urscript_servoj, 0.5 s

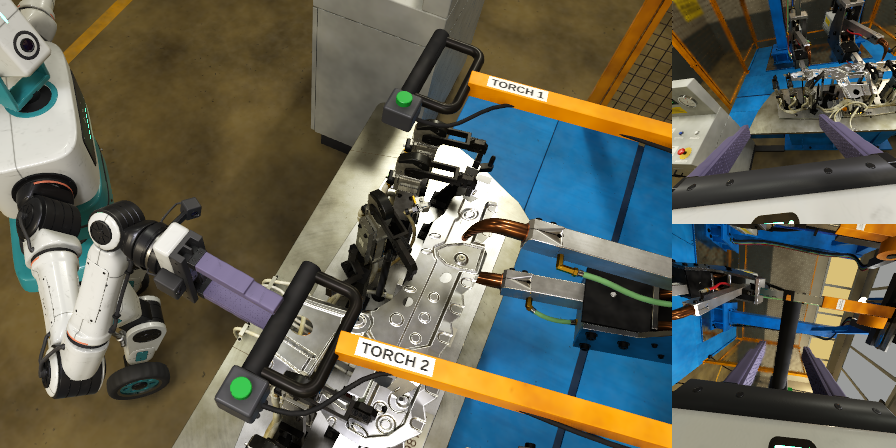R joints 128 89 -69 110 -145 88 -54, 381 -657 1469, 66 -75 -1, 1 -1 100, 68. L joints 115 66 -43 108 -70 99 19, 387 254 1378, 66 -45 -60, -60 -80 -5, 128. Torso joints 382. Camera 325 -969 2230, 21 47 -86, 94 -33 5
servoj([2.2401, 1.5568, -1.2079, 1.9221, -2.5365, 1.5348, -0.9418]) # right
rq_move(120) # right
servoj([2.0005, 1.1603, -0.7515, 1.8913, -1.2157, 1.7272, 0.3237]) # left
rq_move(0) # left
set_torso([0.382])

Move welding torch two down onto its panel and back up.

servoj([2.1955, 1.5499, -1.2284, 1.8203, -2.5636, 1.4144, -0.9426]) # right
rq_move(136) # right
